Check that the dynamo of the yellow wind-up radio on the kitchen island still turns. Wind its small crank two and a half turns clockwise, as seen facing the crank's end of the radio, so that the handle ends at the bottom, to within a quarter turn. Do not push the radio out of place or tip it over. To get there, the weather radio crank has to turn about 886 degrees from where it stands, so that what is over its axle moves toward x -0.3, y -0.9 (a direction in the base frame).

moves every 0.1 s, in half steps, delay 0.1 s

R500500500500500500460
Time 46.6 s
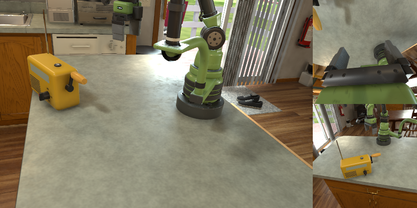C527 R480553472500600500543500590094

R489504489500502502460
R474510471498508504460
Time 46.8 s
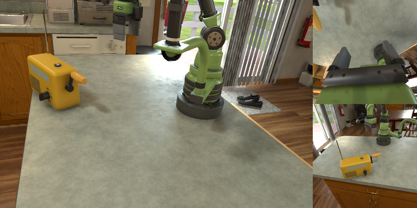C527 R480553472500600500543500590074

R451520445499514508500
R433532423497518512500
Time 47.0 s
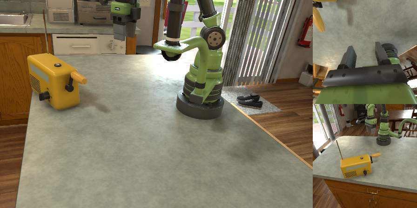C527 R477554470499600500545501589044

R421542411498520514500
R417548407498522516500
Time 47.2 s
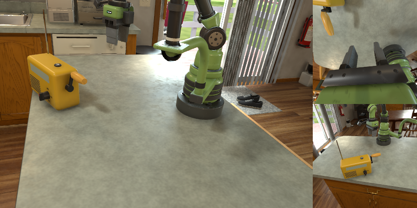C527 R471557463495600500550503587045

R417554407498524516500
R417562409498524516500
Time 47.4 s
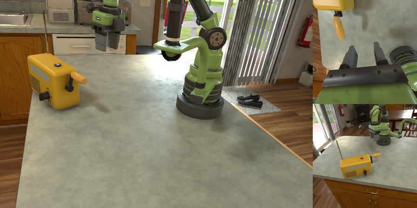C527 R464561455491600500555505583045

R428562420498522516500
R444554438498516514500
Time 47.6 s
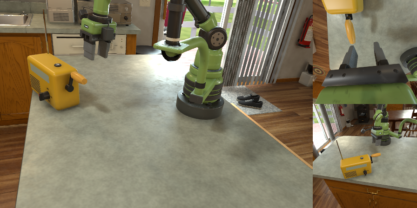C527 R457567447487599501561508579045

R465538460499512510500
R482520480
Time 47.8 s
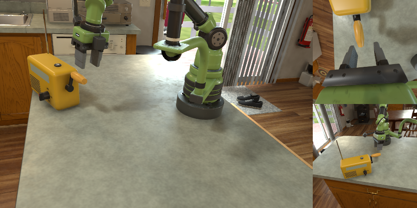C527 R452571442483599501564510576045

hold
R498500498
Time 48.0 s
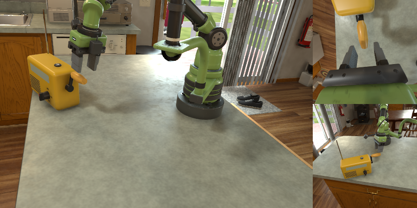C527 R451573440482598502566511574045

hold
hold
R498514498
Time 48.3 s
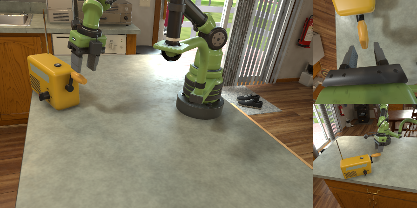C527 R451573440481598502566511574045

R494536497
R496556496500500498500
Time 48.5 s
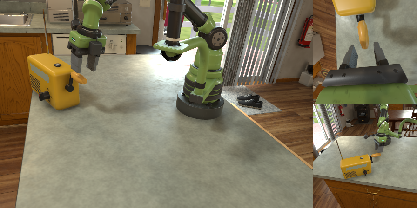C527 R450574440481598501566511575045

R500566502502500498500
R511568511504500496500
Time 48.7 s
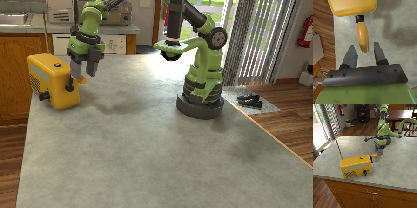C527 R450579440482598502566511575045

R521568522507500493500
R532570531509500491500
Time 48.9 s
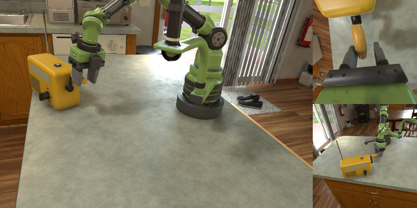C527 R451585441483599503566509575045

R539576538511500489500
R532584531509500491500
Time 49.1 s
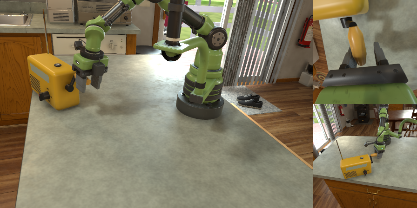C527 R454591443486599506566505575045

R514590515507500493500
R498584496
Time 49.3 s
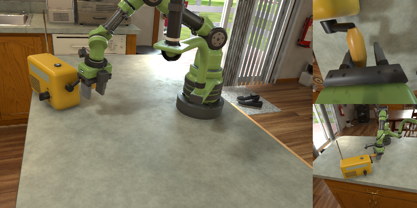C527 R457599446489599508566501575045

R486566485
R480548480
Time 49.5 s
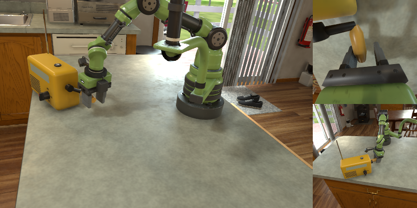C527 R456606446490599510566500575045

R477536476500500500497
R466522468
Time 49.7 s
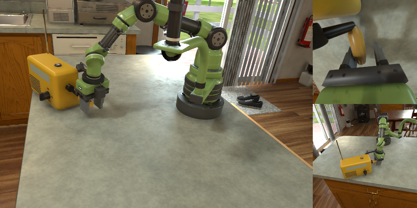C527 R454610444490599510566499575045

R459510458498500502497
R452502451495500505500
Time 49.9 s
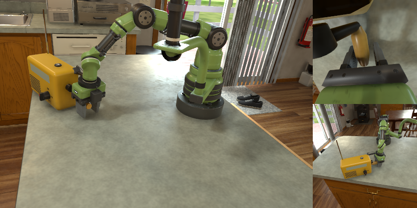C527 R451612441490599510566499575040

R445496446489500509497
R447490446487498514500
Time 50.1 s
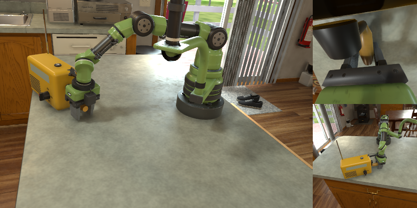C527 R447612437489599508566501575037

R452486451487498514497
R466488466491500509500
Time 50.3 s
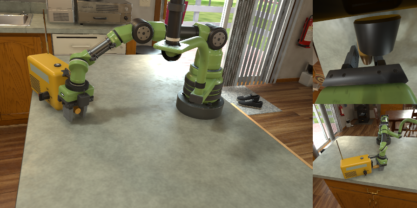C527 R443612432485599504566507575034

R482492482495500505497
hold
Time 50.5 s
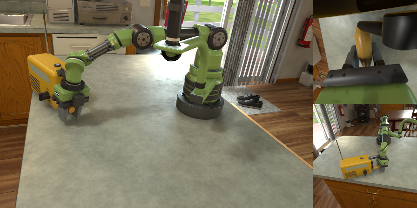C527 R440610429482598502566510575032

R498500498500500502497
hold
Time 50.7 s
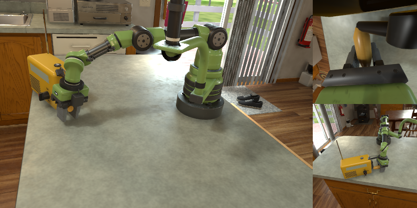C527 R439610429482598501566511575029

R500500500500500500497
R500500500
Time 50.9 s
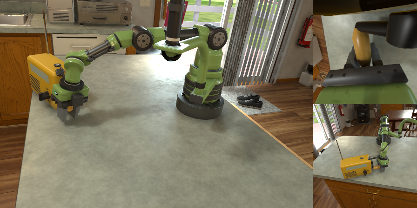C527 R439610429481598502566511575027

R500500500500500500497
R500500500500500500500
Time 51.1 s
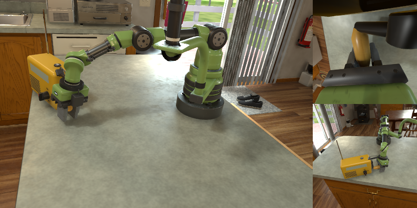C527 R439610429482598501566511575027

hold
R500500500500500500496
R500500500500500500508
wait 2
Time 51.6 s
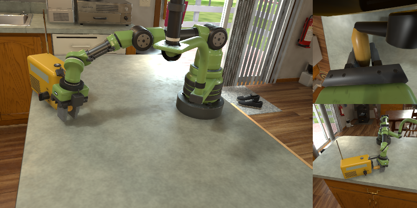C527 R439610429481598501566511575027

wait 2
R496482496
R493464493498500500500
R493440493
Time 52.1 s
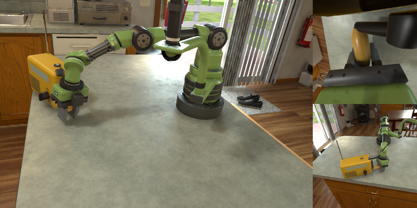C527 R439610429482598501566511575028

R498426496500500502508
R505420505
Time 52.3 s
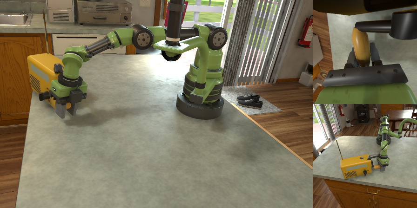C527 R438605428481598500566512574028

R512422513
R523428522
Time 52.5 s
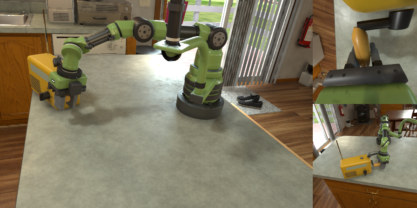C527 R438599428481598501566512574028

R530432529
R534442532
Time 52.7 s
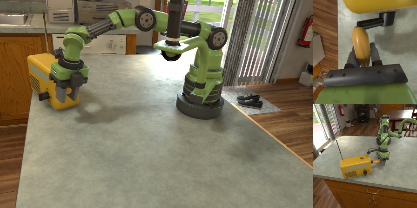C527 R440592430481598500566513574028

R536454534502500498510
R534468534502500500504
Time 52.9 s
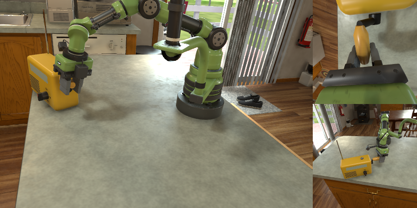C527 R443587432481598500566513574028

R534486532
R532506533504500498500
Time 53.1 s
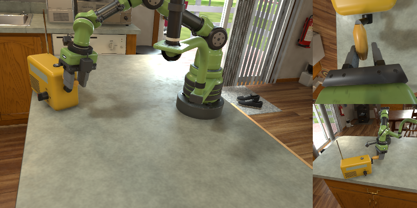C527 R446584435481598501566512574032

R532518533505500493512
R530534531507500491500
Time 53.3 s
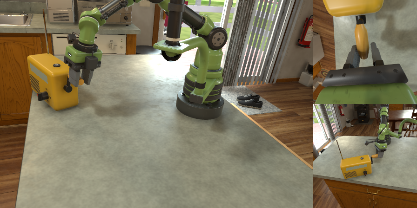C527 R449584438481598501566512575032

R527548527509500491500
R532564531511500489500
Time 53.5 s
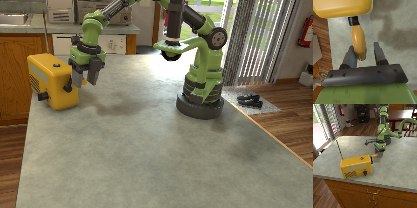C527 R451586441483599503566509575044

R534574534511500489500
R523586524
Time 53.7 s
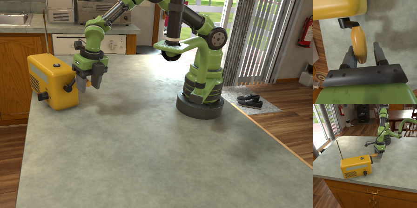C527 R454591443486599506566505575044

R507588507
R493578491
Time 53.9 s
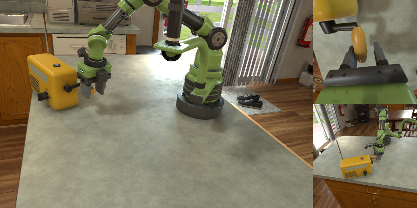C527 R456598446489599509566501575044

R486560484
R479544478
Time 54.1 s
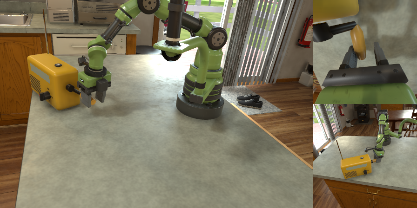C527 R456606446489599509566500575045

R472530471500500500497
R464518464500500500496
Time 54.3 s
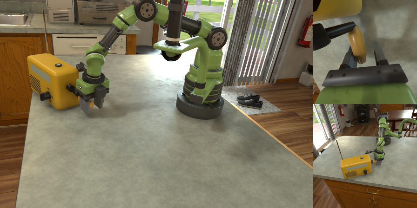C527 R454610444490599509566500575044

R454508455498500502500
R448500450493500507497
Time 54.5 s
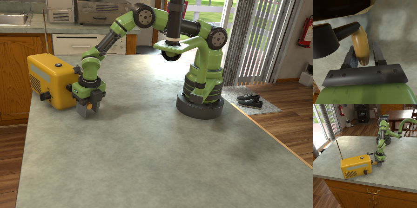C527 R451612441490599509566500575040

R445494446489500511500
R450488449487500514497
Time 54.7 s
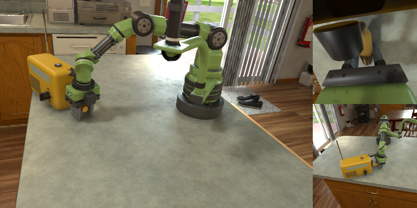C527 R447612437489599508566501575037

R459486456489498511500
R472488471493498509497
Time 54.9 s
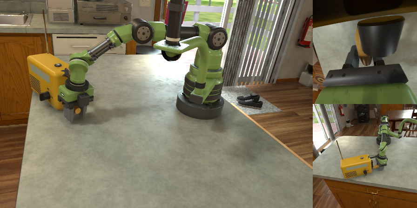C527 R443612432485599505566506575035

hold
R496500496498500502497
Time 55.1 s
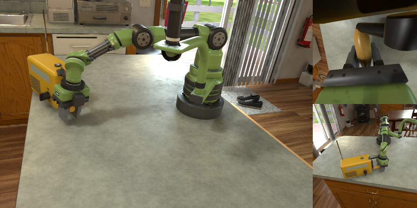C527 R440610429482598502566510575032

hold
R500500500500500500497
